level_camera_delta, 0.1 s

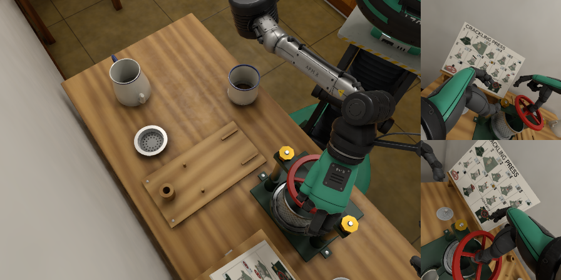R 195 620 148, 0 100 0, -41 0 -91, 91, tips 20 -10 123, 23 96 126, 6 96 126, -10 40 66, -21 39 60. L 353 595 73, -82 42 39, 44 0 90, 53, tips 14 -13 125, 23 -80 126, 6 -81 126, -10 -40 66, -21 -39 60. Base. Camera 917, -3 91 42, 100 3 0

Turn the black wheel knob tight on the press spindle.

R485500497500500500489t496512502i500500500m500500500r500500500l500500500 L499500499500500500500 B500500500
